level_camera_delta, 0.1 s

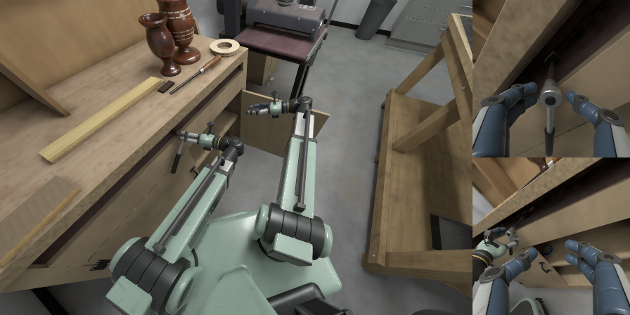R 71 541 612, -95 27 15, 26 44 86, 42, tips 0 -30 145, 12 29 147, -12 29 146. L -227 547 462, -94 10 34, 30 75 59, 44, tips 0 31 145, 12 -30 147, -12 -30 147. Camera 967, 0 85 53, 100 0 0

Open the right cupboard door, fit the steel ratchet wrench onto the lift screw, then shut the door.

R571517550495536482501t500500500i500500500 L518499490500500500509t500504500i500496500m500495500
